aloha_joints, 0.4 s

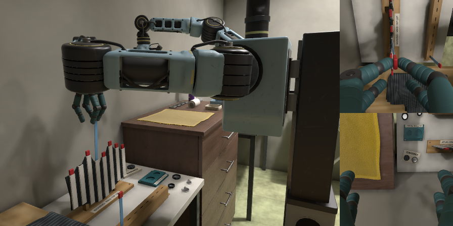R joints 130 25 -126 61 -51 94 116, 564 -217 394, 0 0 -100, 0 100 0, 112, tips 19 -66 131, 19 66 131, -19 66 131, -19 -66 131. L joints 94 35 -82 84 92 -100 49, 529 163 276, 0 0 -100, -100 1 0, 3, tips 19 8 130, 19 -11 130, -19 -22 131, -19 22 131. Torso joints 736. Base. Camera -53 731 449, 45 -87 -21, -89 -46 -2
[1.635, 0.617, -1.436, 1.473, 1.603, -1.745, 0.856, 0.03, 0.019, 0.008, 0.130, 0.019, -0.011, 0.130, -0.019, -0.022, 0.131, -0.019, 0.022, 0.131, 2.264, 0.429, -2.204, 1.065, -0.896, 1.642, 2.028, 1.00, 0.019, -0.066, 0.131, 0.019, 0.066, 0.131, -0.019, 0.066, 0.131, -0.019, -0.066, 0.131, 0.736, 0.000, 0.000, 0.000]

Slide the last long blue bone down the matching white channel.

[1.528, 0.599, -1.523, 1.425, 1.529, -1.587, 0.819, 0.00, 0.019, 0.006, 0.130, 0.019, -0.007, 0.129, -0.019, -0.023, 0.131, -0.019, 0.022, 0.131, 2.264, 0.429, -2.204, 1.063, -0.895, 1.642, 2.027, 1.00, 0.019, -0.066, 0.131, 0.019, 0.066, 0.131, -0.019, 0.066, 0.131, -0.019, -0.066, 0.131, 0.736, 0.000, 0.000, 0.000]
